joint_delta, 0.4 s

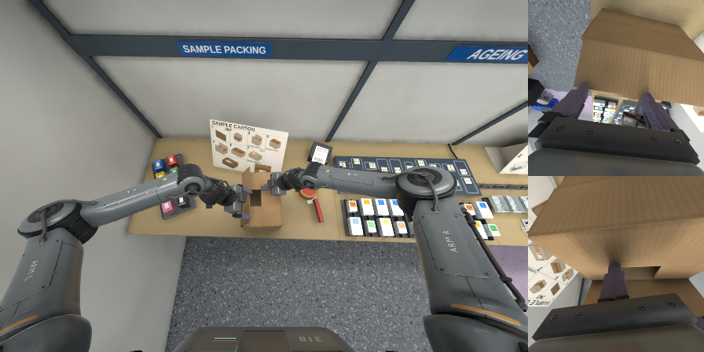R joints 72 24 -120 81 -17 6 52, 491 -2 1012, 9 61 -79, -99 -2 -13, 0. L joints 58 43 -86 108 -54 -13 54, 395 66 1084, 1 -47 -88, 100 2 1, 94. Torso joints 690. Base. Head 0 67. Camera 218 0 1799, 39 0 -92, 0 -100 0

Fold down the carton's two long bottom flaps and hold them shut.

R497500498498500498499500 L543323430391382406621500 B500500500
